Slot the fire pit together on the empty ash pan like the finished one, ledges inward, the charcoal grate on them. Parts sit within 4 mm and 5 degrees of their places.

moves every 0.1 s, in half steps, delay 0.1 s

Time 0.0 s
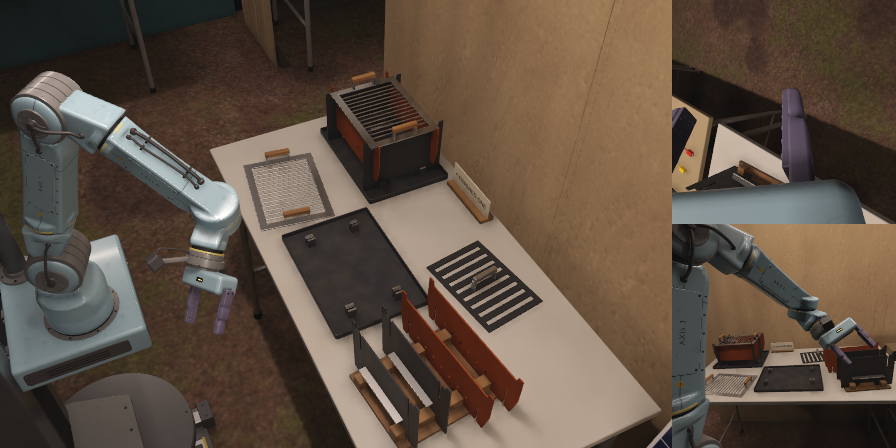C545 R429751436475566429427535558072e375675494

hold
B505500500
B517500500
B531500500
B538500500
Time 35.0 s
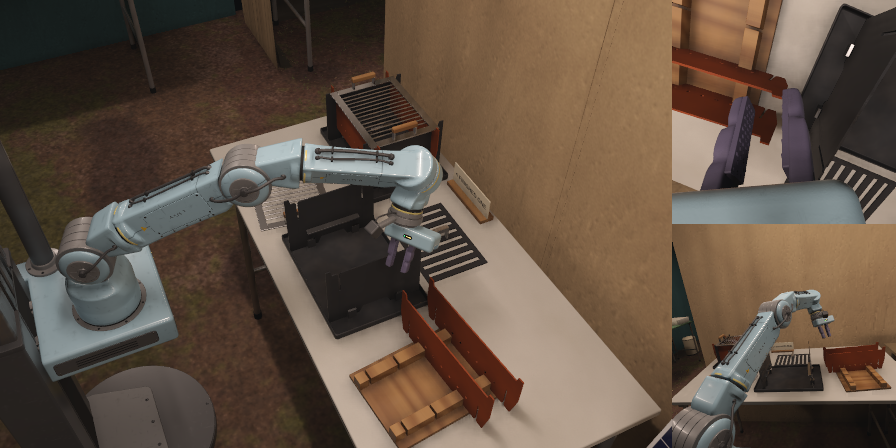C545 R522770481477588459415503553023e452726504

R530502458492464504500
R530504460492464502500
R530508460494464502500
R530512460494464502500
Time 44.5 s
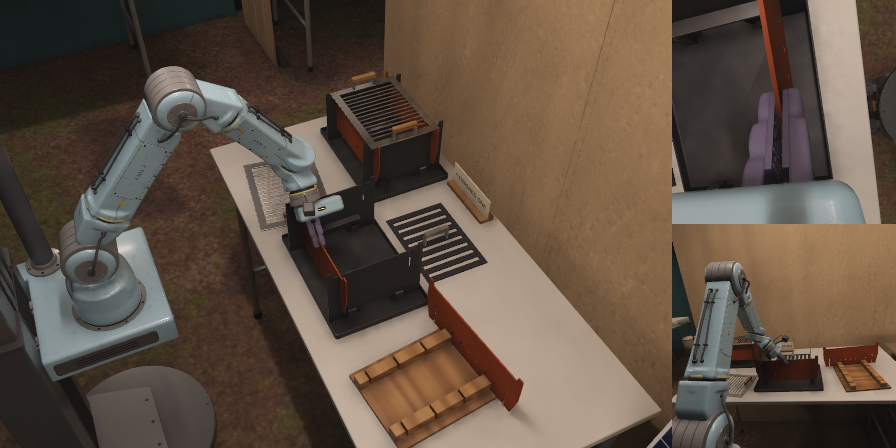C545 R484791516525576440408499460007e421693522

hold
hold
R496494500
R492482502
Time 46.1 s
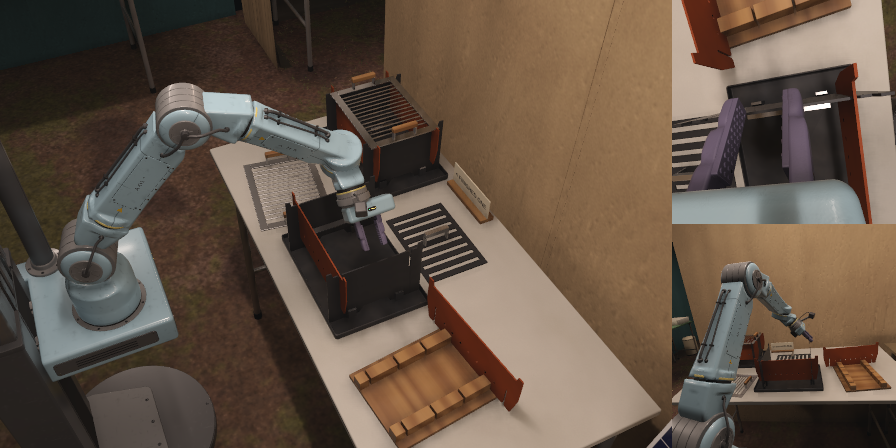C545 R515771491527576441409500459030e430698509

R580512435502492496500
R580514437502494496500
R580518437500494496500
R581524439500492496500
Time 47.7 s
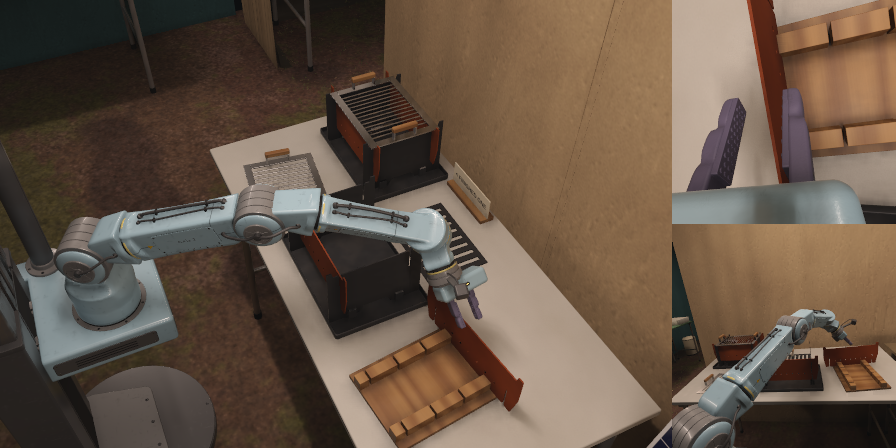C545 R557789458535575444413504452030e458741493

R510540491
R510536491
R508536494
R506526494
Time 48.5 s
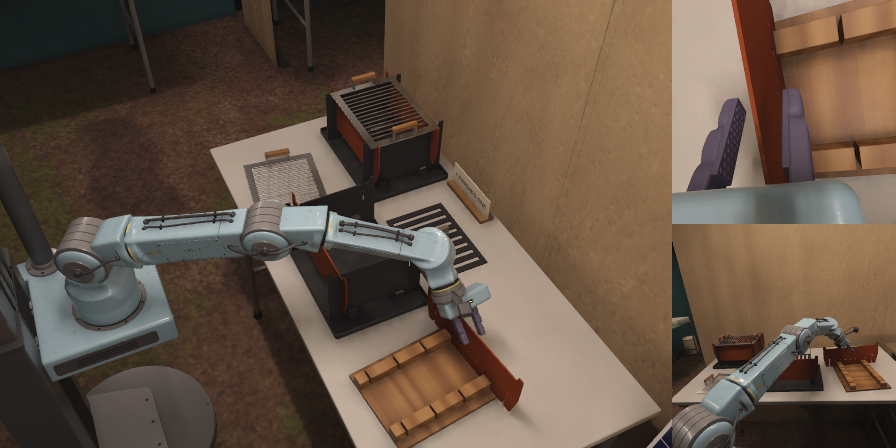C545 R559800456535575444413505452030e461751491

R500500500500500500470
hold
hold
hold
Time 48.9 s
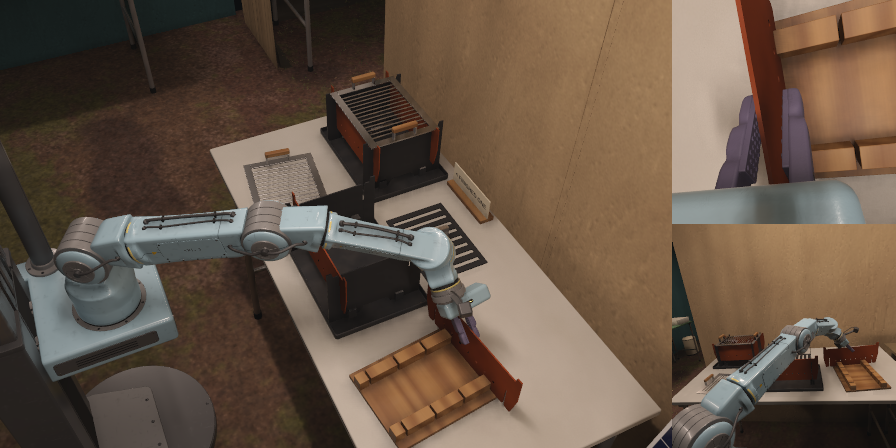C545 R559800456535575444413505451011e461751491

R498500498500500502500
hold
R500494498
R500480498
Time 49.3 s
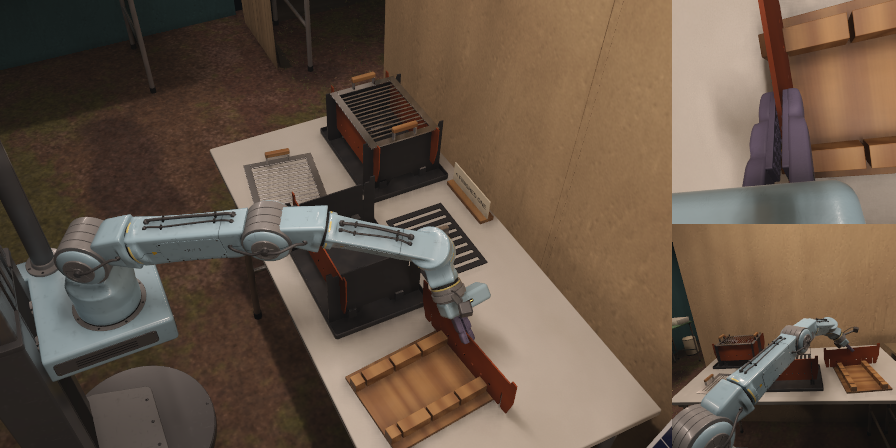C545 R559800456535576444413504451003e461751492

R498458500
R494432502500500498500
R490414509
R485400517
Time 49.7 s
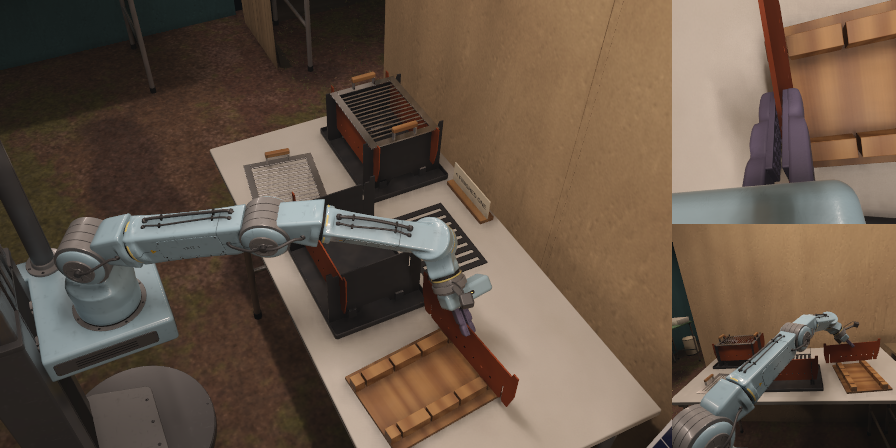C545 R558789456534576445413504451003e459745492

R481390525
R478392531500502500500
R476396537
R475398544498502500500
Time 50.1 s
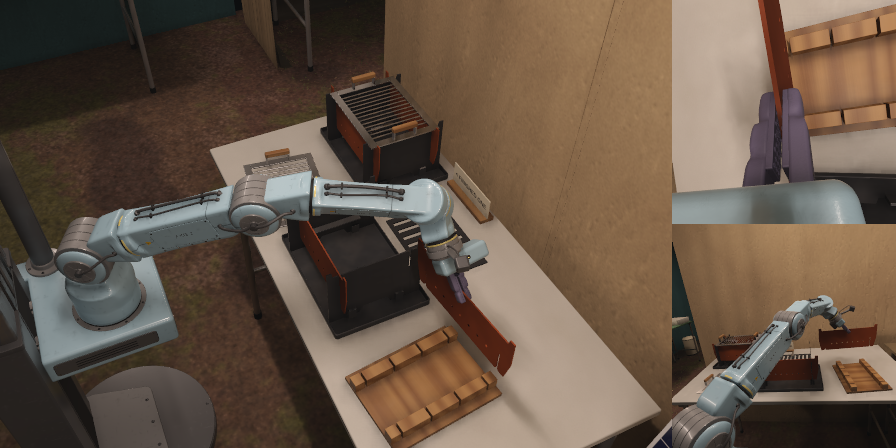C545 R555769461533576445412504452003e456736494

R469402550498504500500
R468414560498504500500
R464420570498502500500e476448533
R460430576498502500500
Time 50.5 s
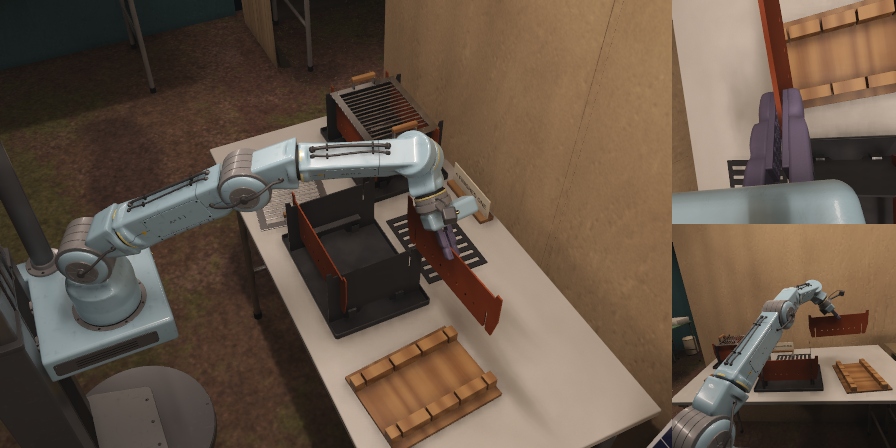C545 R548750473532576443411503454003e452725501

R457446585500504502500
R455464593500504502500
R456480597
R456494599498502500500
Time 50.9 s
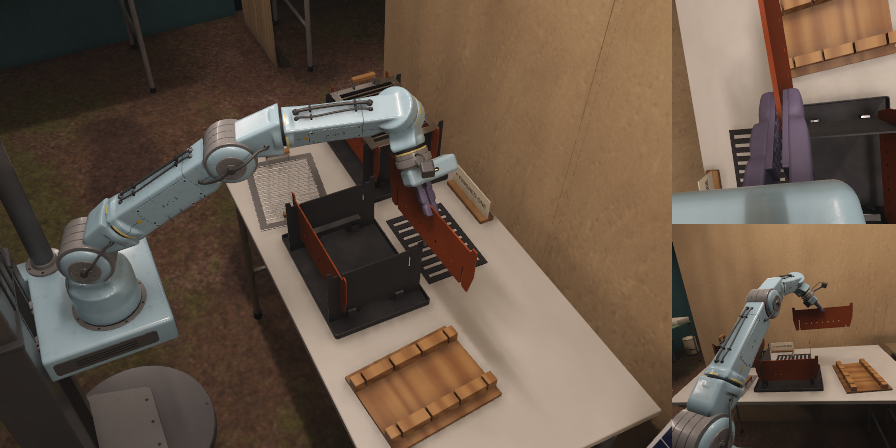C545 R539740491529576442410501456003e445714510

R456508601498504502500
R460522599
R462532594500502502500
R461542592500504502500
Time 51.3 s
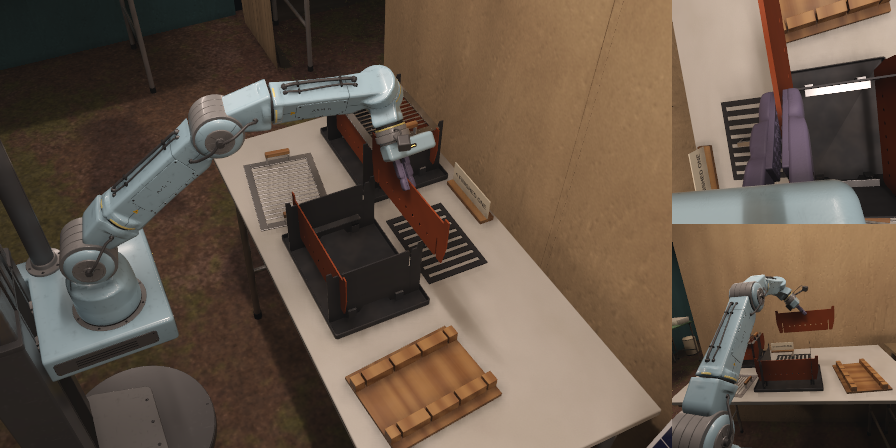C545 R530743512528576441409500458003e438708521

R467552586
R474556574500502500500
R479548559
R488538539
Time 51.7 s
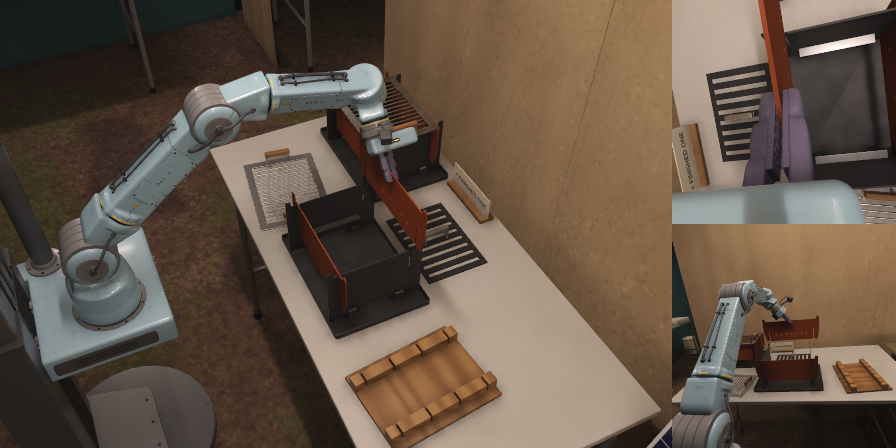C545 R524755530526576440408500460003e435708530

R493522520
hold
hold
hold
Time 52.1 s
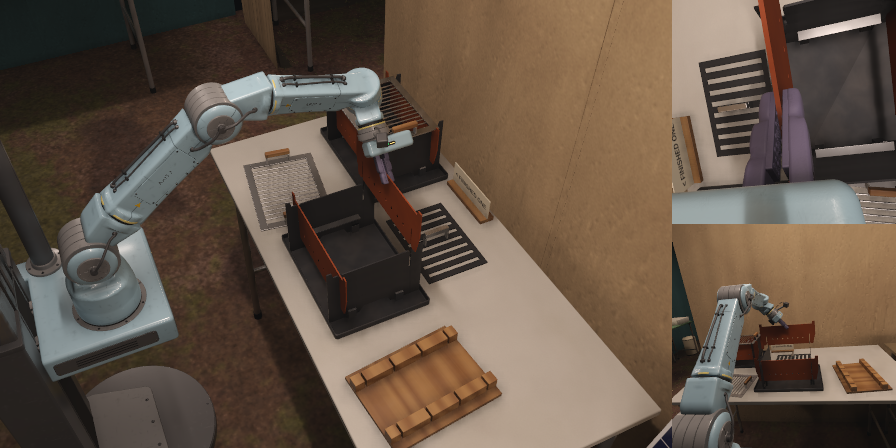C545 R523760533526576440408499460003e435709533

hold
R500506500498502500500
R500516500
R500522502498500500500
R498520502e506504494
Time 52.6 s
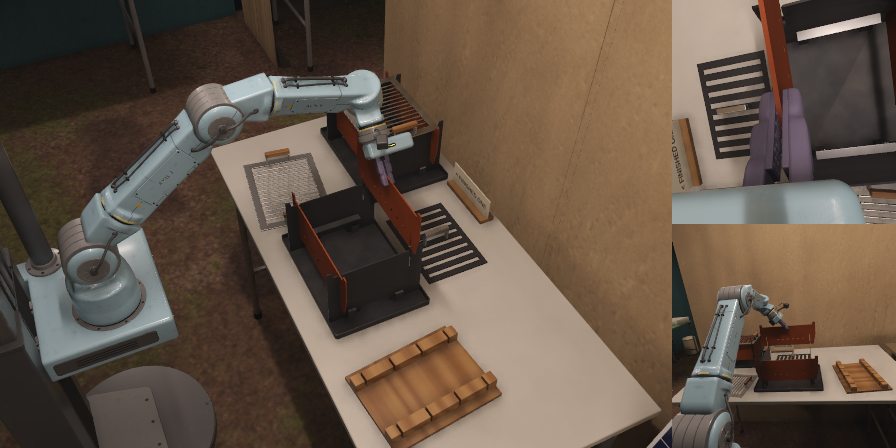C545 R523763533525575439408499461003e436710533

R498528502
R498536500
R498542500
R498542500
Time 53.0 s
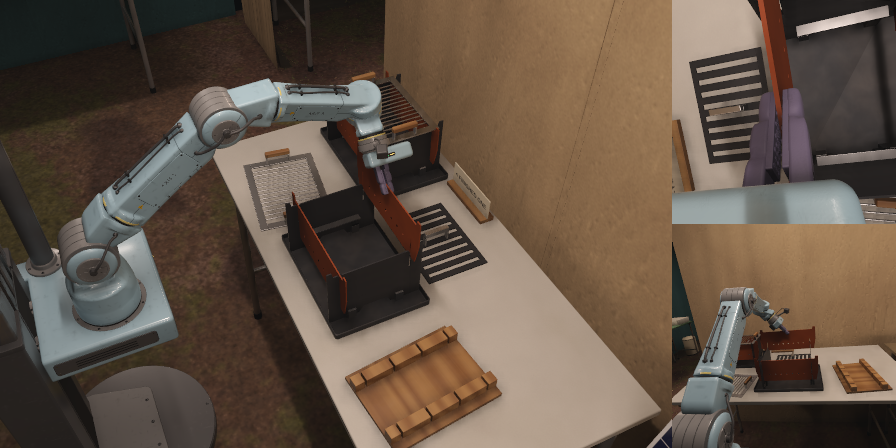C545 R523769534525575439408499460003e437712532

R498536500
R498526502
R498522502
R500526500
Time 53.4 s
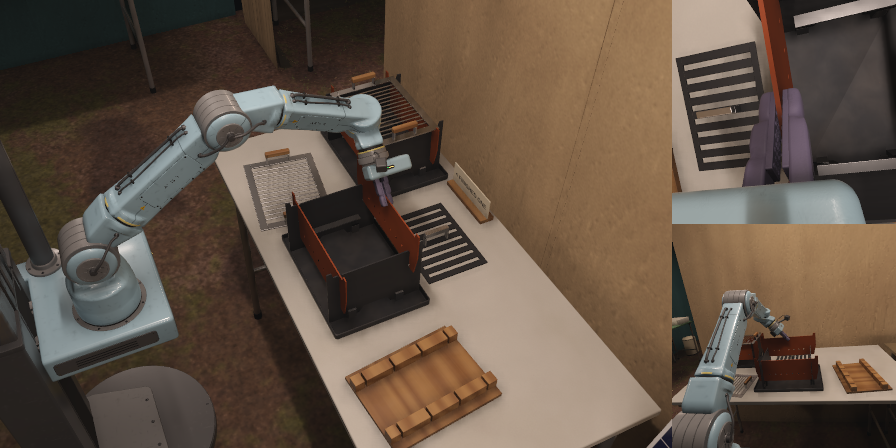C545 R523778534525575439408499460003e439714533

R498532500
R498536500
R498536502
R500532502
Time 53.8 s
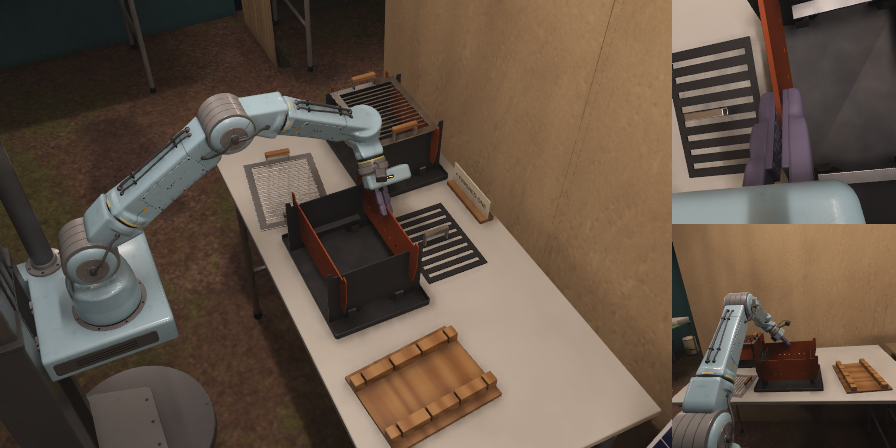C545 R523786533525575439408499460003e441717534

R498522502
R498514500
hold
hold
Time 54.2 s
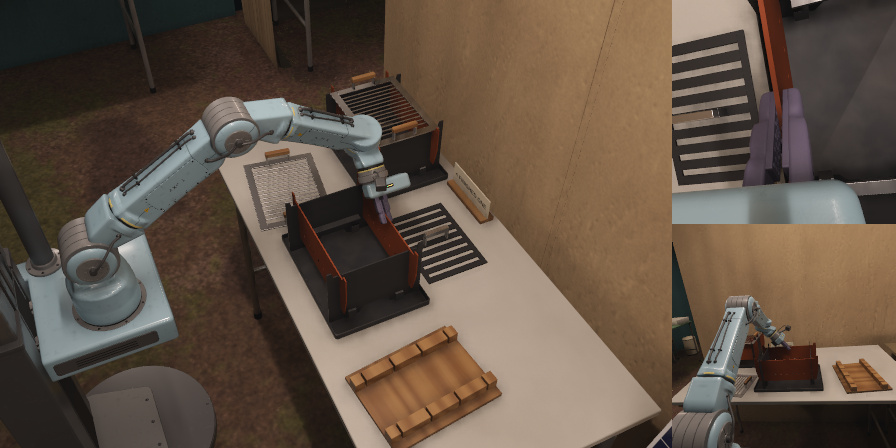C545 R523791534525575439408499460003e442719534

R500496500
hold
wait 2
R500500500500500500524
hold
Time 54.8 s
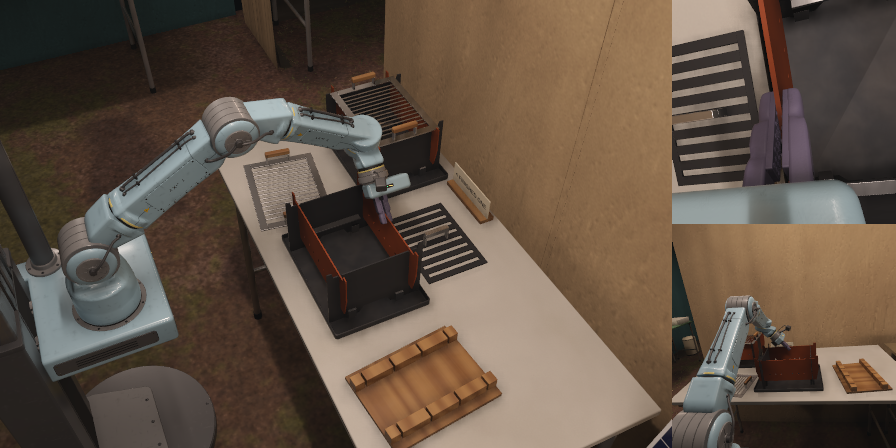C545 R523791533525575439408499460003e442719534

hold
hold
hold
R496494502
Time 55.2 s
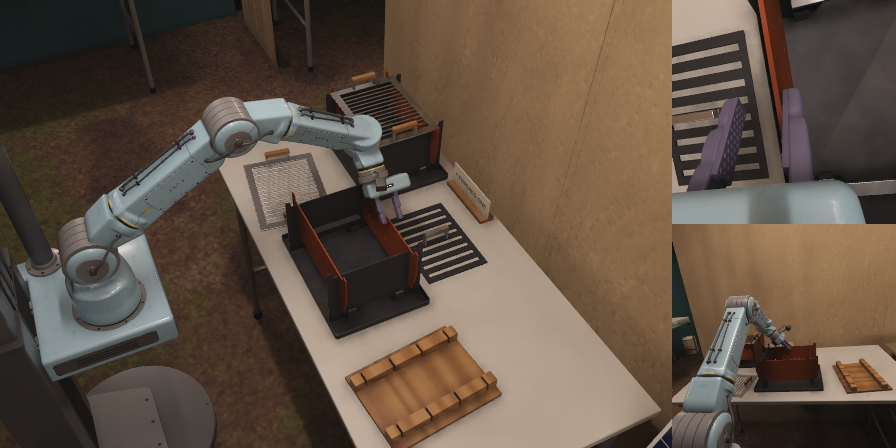C545 R523791533525575439408499460030e442719534

R492482502
R492458504
R496438508500496498500
R504440508500486492500
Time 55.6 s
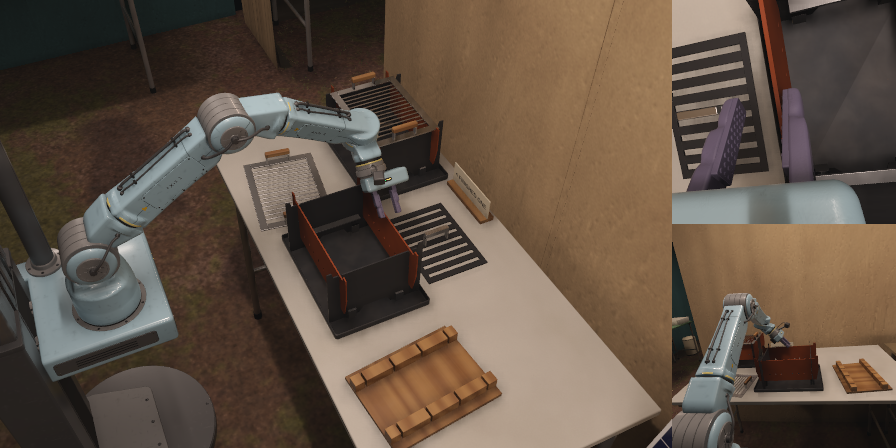C545 R521785534526575439408499460030e440716534

R514452505497476486500
R522468505497470484500
R522476507497468482500
R522484507499468484500
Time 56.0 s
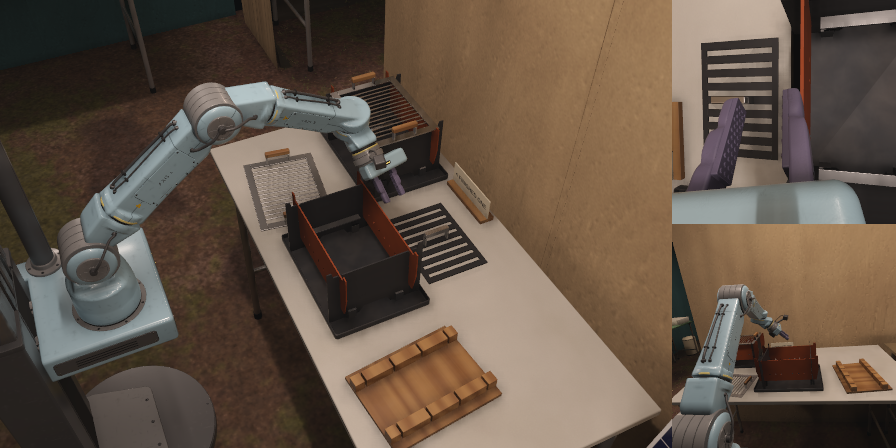C545 R525776536544571444418507444030e435709532

R524486507499468484500
R527486508501466484500
R527488510501466486500
R529492508501466486500
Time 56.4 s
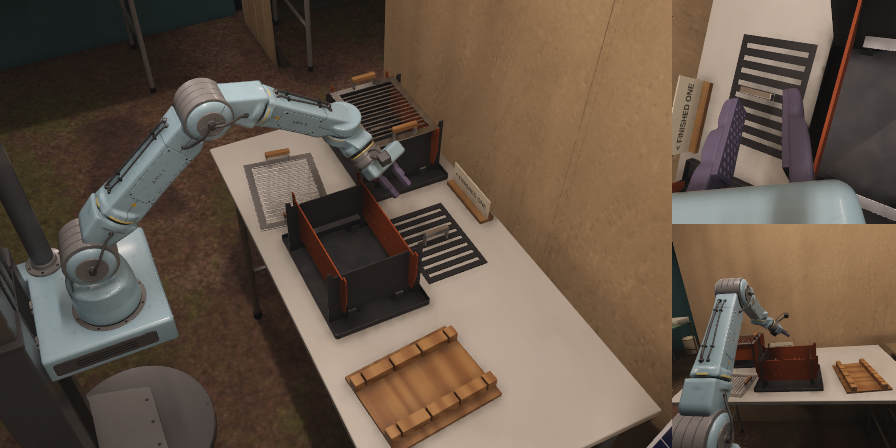C545 R530772538564564458435516425030e431704529

R531496508501466486500
R529498510501466488500
R529500512503466490500e507498476
R531504512503466490500e510502473
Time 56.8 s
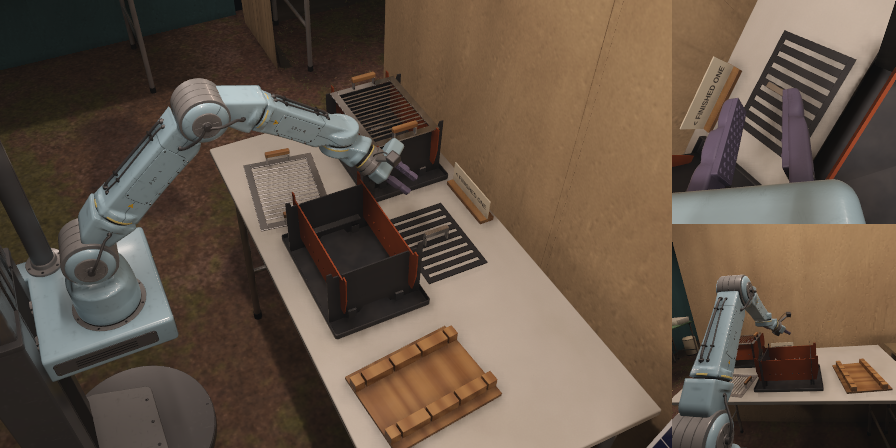C545 R536772540578558477458521412030e431702526

R531508510504464492500
R531512512504464494500
R531514512506464496500
R531520512504464500500
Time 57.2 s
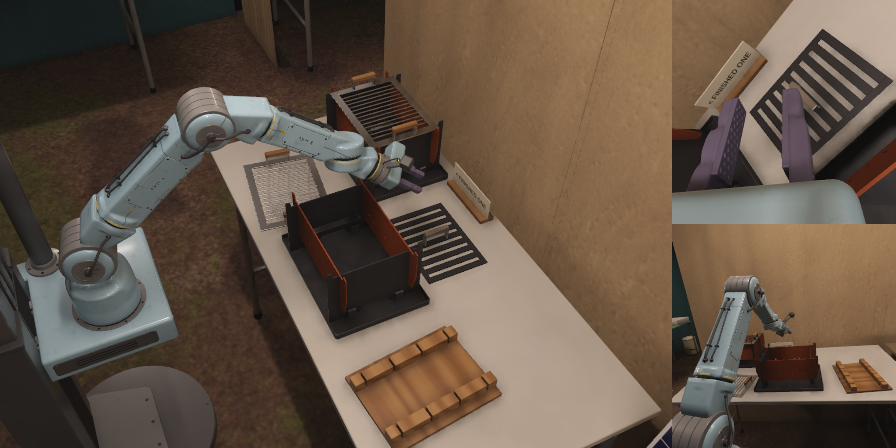C545 R543774543584554500484526405030e434703520

R531524512504464504500
R529528512502466508500
R529534508501468510500
R523536511499470514500
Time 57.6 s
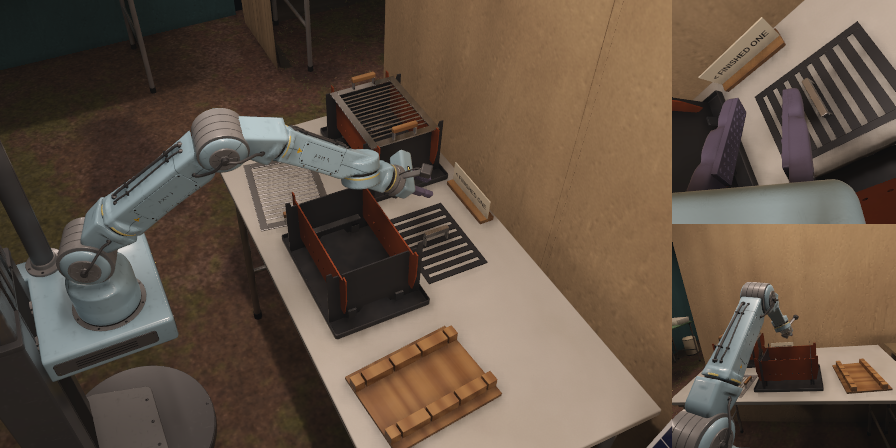C545 R549780545579557522507527404030e440709512

R521538509495474518500
R515536511491476521500
R512540507485480523500
R510542501481482525500
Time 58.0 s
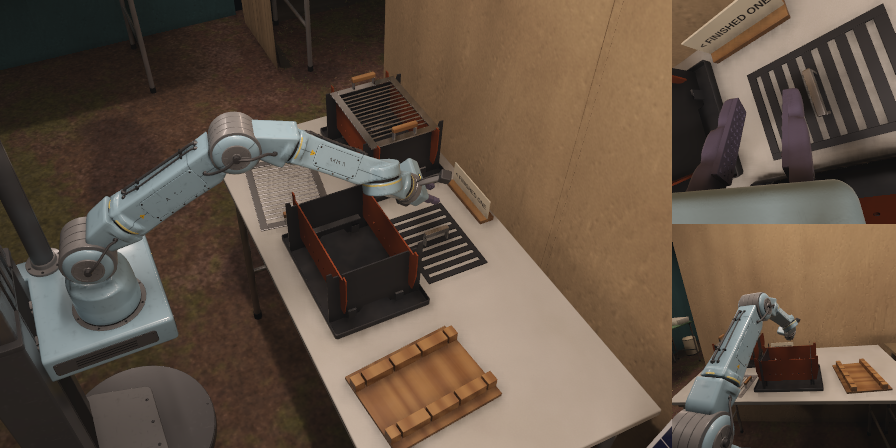C545 R553788547565569533522525406030e445718520

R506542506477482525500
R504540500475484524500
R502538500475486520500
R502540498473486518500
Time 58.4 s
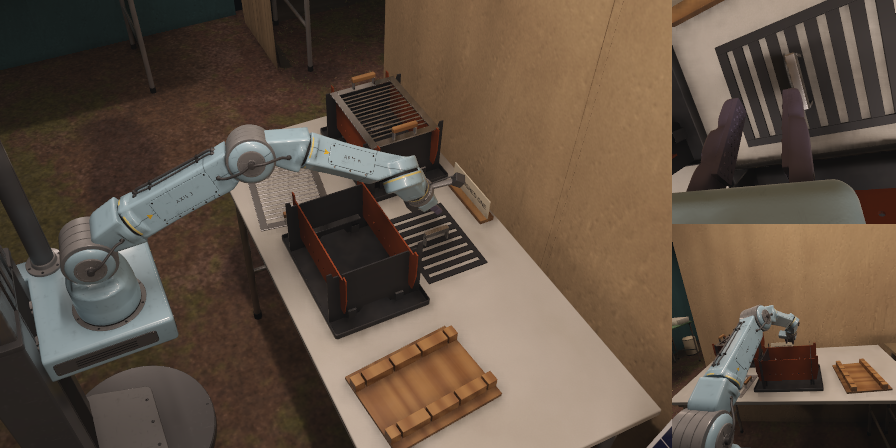C545 R555797547547584527530514405030e451731527

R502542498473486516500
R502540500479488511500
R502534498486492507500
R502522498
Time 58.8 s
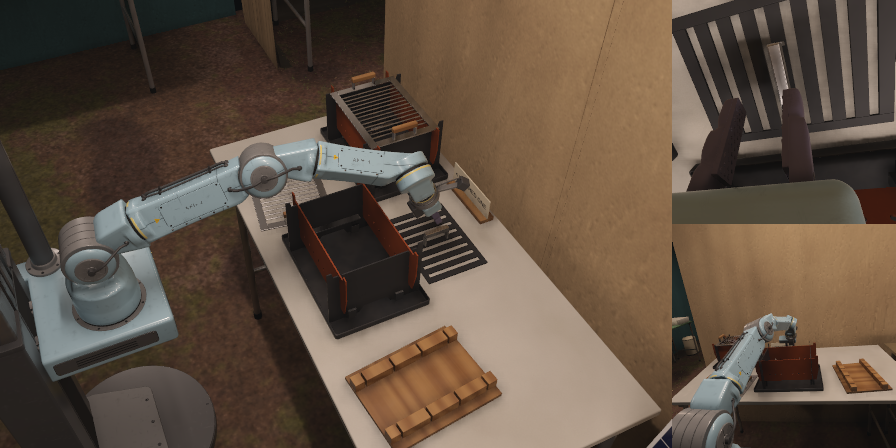C545 R555805547536592515538501407030e456744530

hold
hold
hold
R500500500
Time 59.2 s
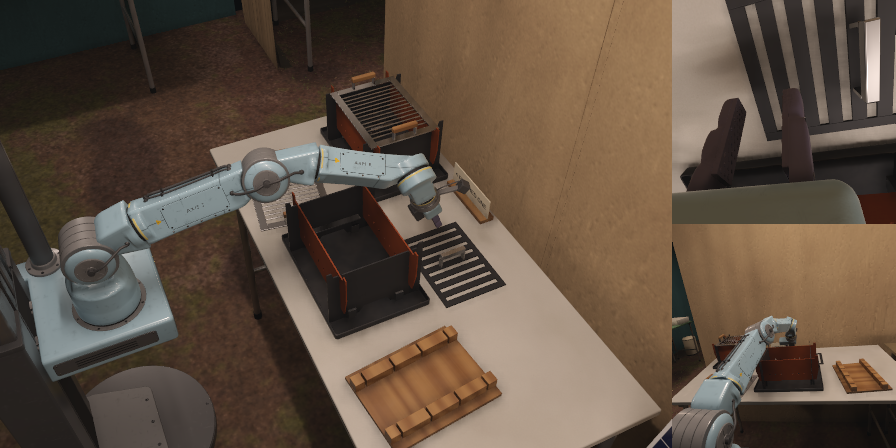C545 R555807546535592514538500408030e457747530

R502500496500502500500
R505500486500504500500
R510500471500508498500
R517500455502514496500
R523502445502518496500
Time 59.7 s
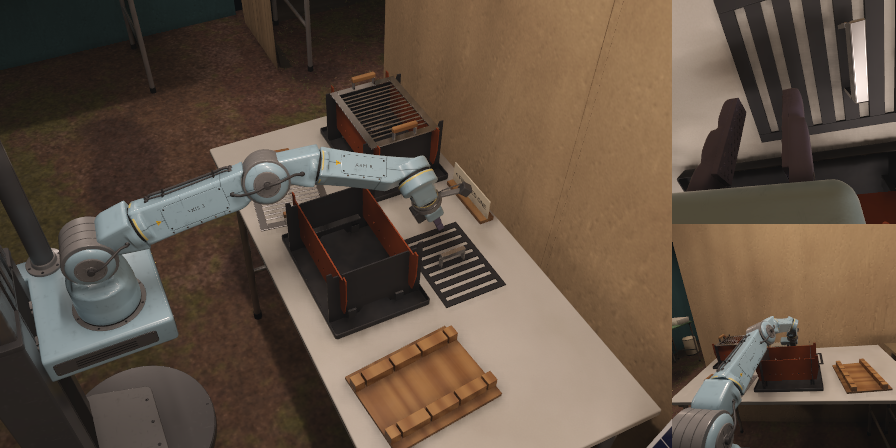C545 R556807543536592513535499406030e457748528

R524502438502518496500
R521502445502516496500
R516500461500512496500
R511500475500508496500
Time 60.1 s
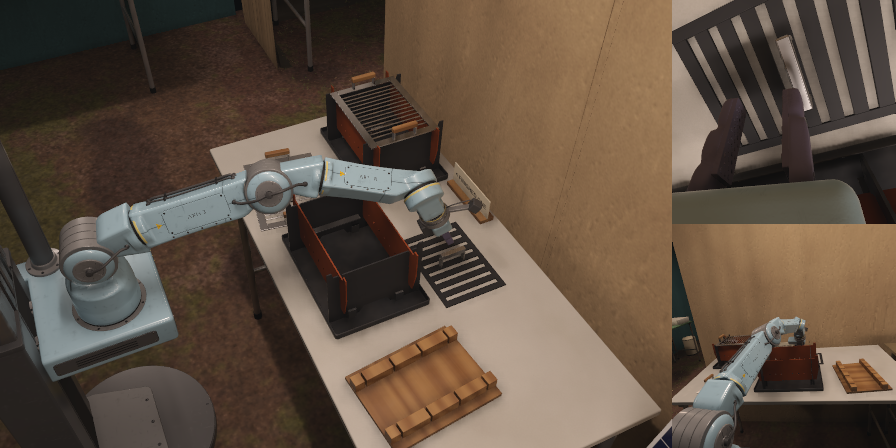C545 R561807531541591510523500403030e459750523

R505500490500504498500
hold
hold
hold
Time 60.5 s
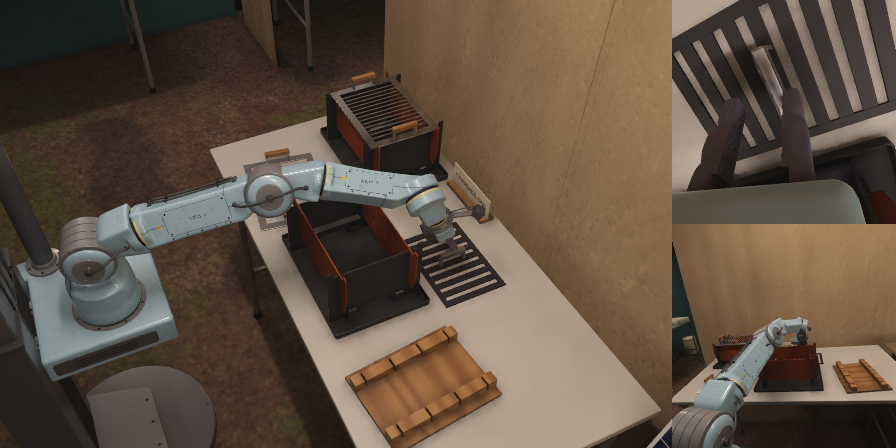C545 R562807528542590508519499402030e460751522

R502516502
R506532502
R508542502
R508540504
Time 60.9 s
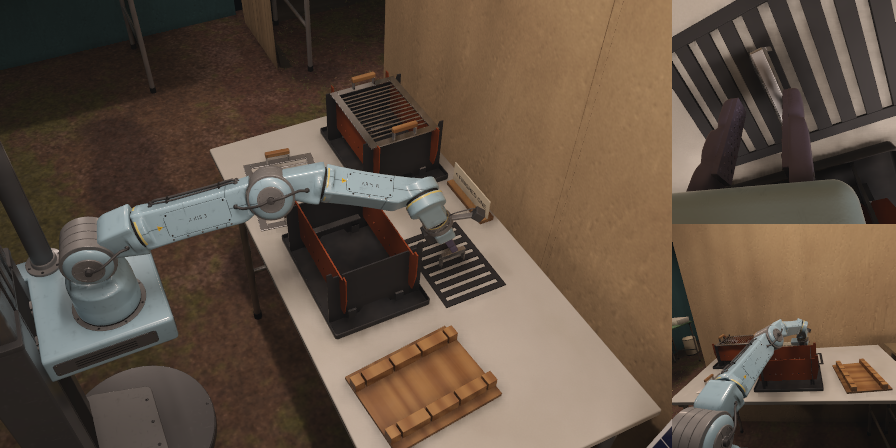C545 R563811528542590508519499402030e460754521

R506536504
R504528502
R502512502
hold
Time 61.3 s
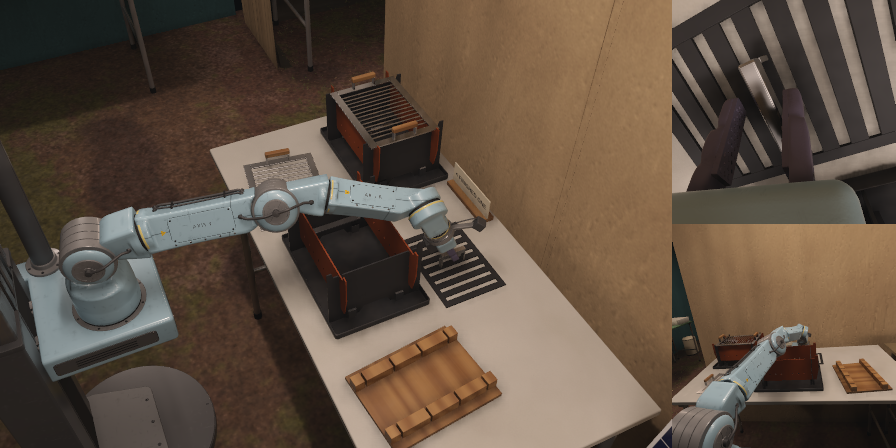C545 R564818529542590508519499402030e462761520

R500502500
hold
hold
hold
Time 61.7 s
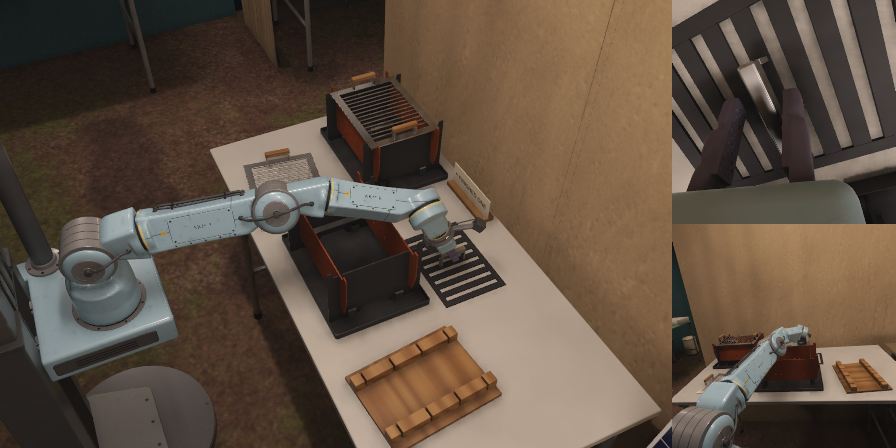C545 R564819529542590508519499402030e462762520

R500500500500500500470
hold
hold
hold
hold
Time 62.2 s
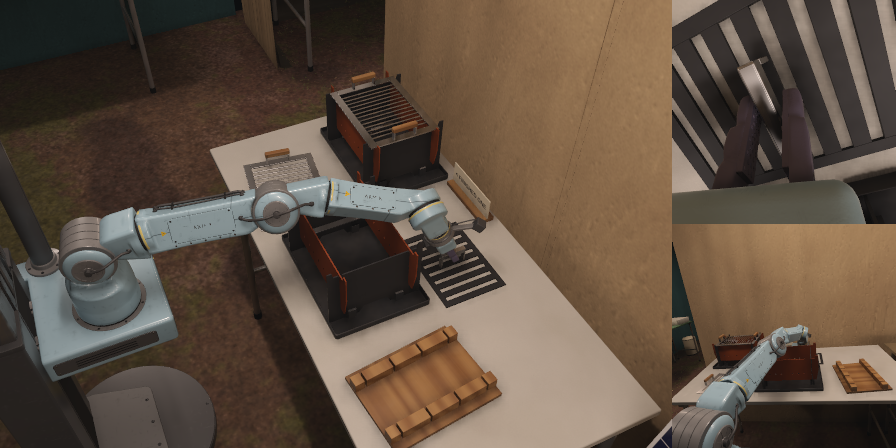C545 R564819529542590508520500402017e462762520

hold
R502492500
R502478500
R496458508498500498500
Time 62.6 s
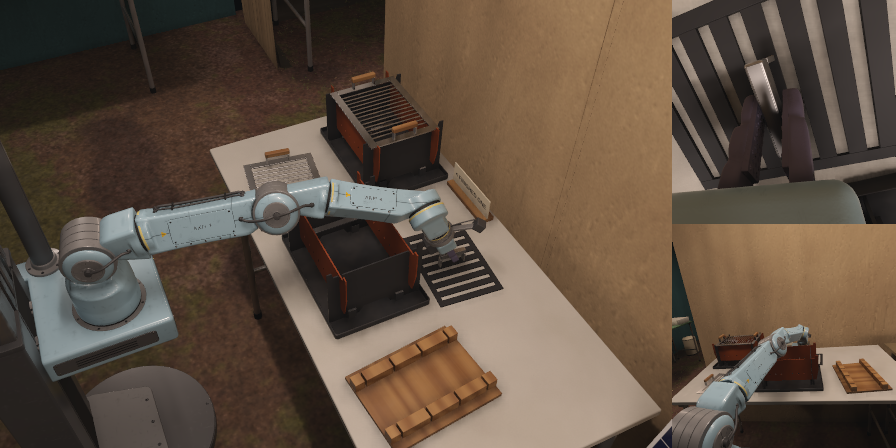C545 R564818529542590509521500402012e462762520

R489434525500492498500
R482414535500486498500
R480408539500484500500
R479404543500484500500
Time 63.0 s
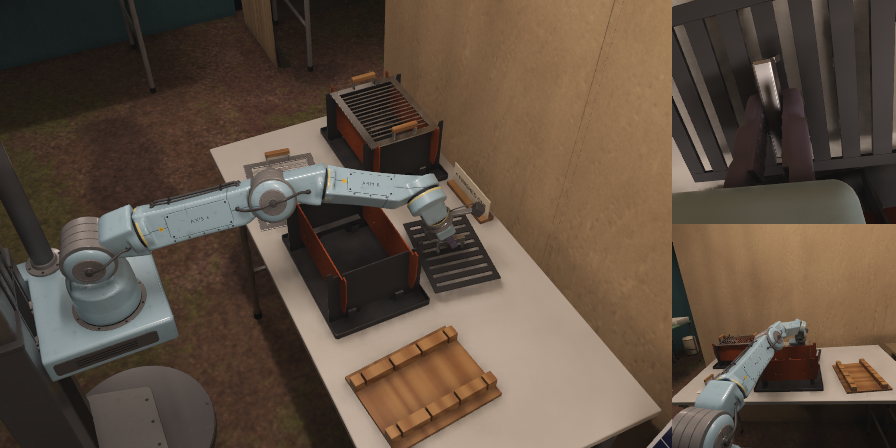C545 R563808533542590510526499403012e460753523

R478406539502484500500
R478402533502488498500e484444505
R476398531e478442507
R470394530e475438512
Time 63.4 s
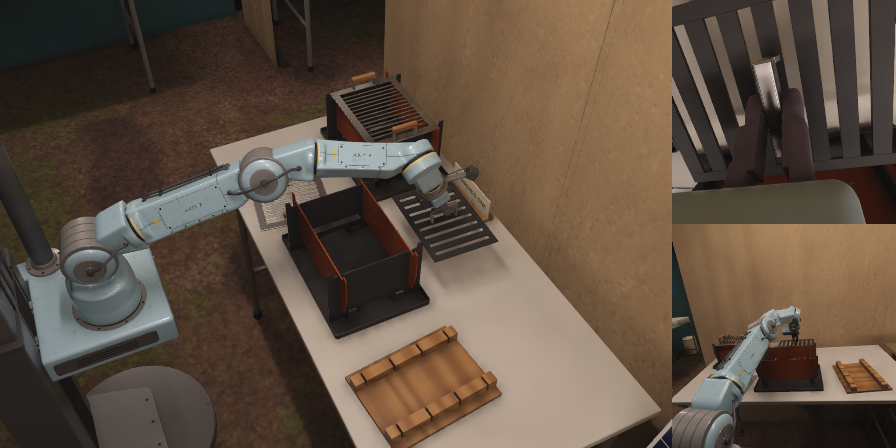C545 R558788541540590515536500407012e456742525

R463396524e471434514
R457398519500498500500e461426512
R447402517e451416513
R437412512e437404512
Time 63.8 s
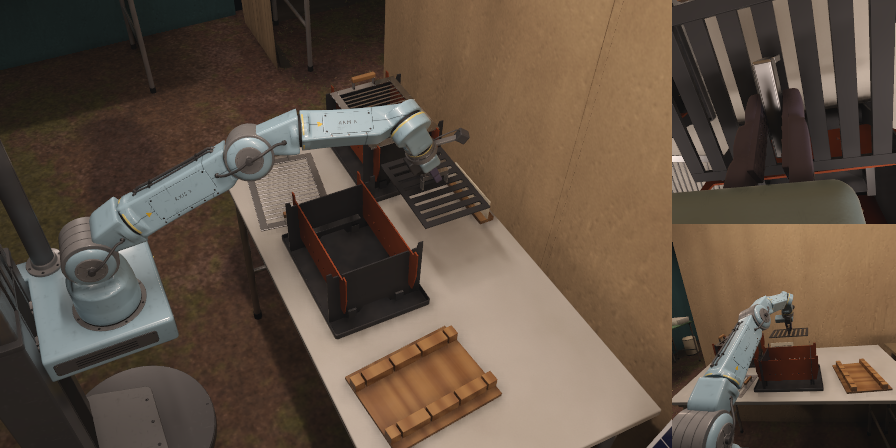C545 R551767547540590515537499407012e450728528

R426430500
R419450489
R417476479500498500500
R416498469
